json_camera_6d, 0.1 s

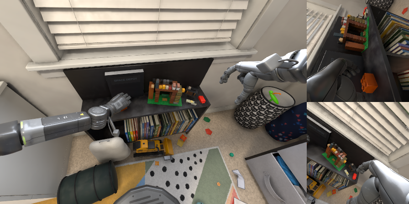R 267 -43 412, -9 59 80, -13 -80 58, 81, tips 15 -2 124, 23 92 126, 6 96 125, -10 41 66, -21 39 60. L -183 14 686, -28 -2 96, -81 55 -22, 57, tips 14 -11 124, 21 -82 125, 4 -82 125, -13 -83 121, -28 -85 109. Camera 627, 7 -60 -80
{"right": {"position": [0.267, -0.043, 0.412], "rotation": [-0.988, 0.055, -0.146, -0.131, -0.805, 0.579], "gripper": 0.081, "thumb": [0.015, -0.002, 0.124], "index": [0.023, 0.092, 0.126], "middle": [0.006, 0.096, 0.125], "ring": [-0.010, 0.041, 0.066], "little": [-0.021, 0.039, 0.060]}, "left": {"position": [-0.183, 0.014, 0.686], "rotation": [0.519, 0.838, 0.170, -0.809, 0.546, -0.218], "gripper": 0.057, "thumb": [0.014, -0.011, 0.124], "index": [0.021, -0.082, 0.125], "middle": [0.004, -0.082, 0.125], "ring": [-0.013, -0.083, 0.121], "little": [-0.028, -0.085, 0.109]}}

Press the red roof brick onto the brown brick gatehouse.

{"right": {"position": [0.279, -0.025, 0.443], "rotation": [-0.996, -0.040, -0.085, -0.017, -0.812, 0.583], "gripper": 0.061, "thumb": [0.015, 0.009, 0.124], "index": [0.024, 0.081, 0.126], "middle": [0.006, 0.084, 0.125], "ring": [-0.010, 0.041, 0.066], "little": [-0.021, 0.039, 0.060]}, "left": {"position": [-0.199, 0.006, 0.657], "rotation": [0.575, 0.807, 0.136, -0.776, 0.591, -0.220], "gripper": 0.057, "thumb": [0.015, -0.011, 0.124], "index": [0.021, -0.083, 0.125], "middle": [0.004, -0.082, 0.125], "ring": [-0.012, -0.084, 0.121], "little": [-0.028, -0.085, 0.109]}}
